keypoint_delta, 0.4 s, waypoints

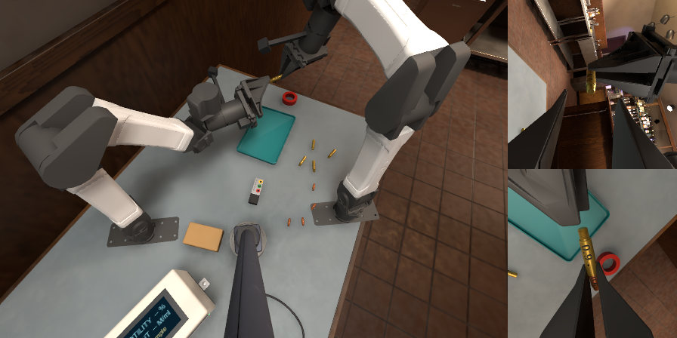R 80 394 510, -21 95 24, -50 -32 81, 9. L 27 401 479, 89 0 45, 17 -92 -34, 46. Camera 626, 0 88 47, 100 0 0

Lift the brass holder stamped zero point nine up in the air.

R500500500496497507504503493 L526498523501514495506487488
